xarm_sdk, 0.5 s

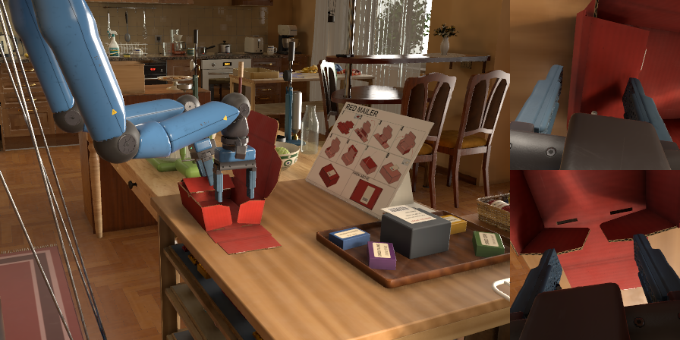R 498 -129 877, 0 0 -100, 99 -11 0, 75. L 531 101 850, 20 -25 -95, -14 -96 23, 63. Base. Camera -94 -1328 1310, 46 85 -27, 88 -47 1
right.set_servo_cartesian([498.1, -128.8, 876.7, -179.8, 0.2, 83.6])
right.set_gripper_position(682)
left.set_servo_cartesian([530.7, 100.9, 849.8, 166.5, -13.4, -5.2])
left.set_gripper_position(572)
base.move(0.0, 0.0, 0.0)

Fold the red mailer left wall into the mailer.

right.set_servo_cartesian([496.5, -126.5, 875.1, -179.8, 0.2, 83.6])
right.set_gripper_position(745)
left.set_servo_cartesian([530.8, 101.1, 849.3, 166.6, -13.4, -5.3])
left.set_gripper_position(570)
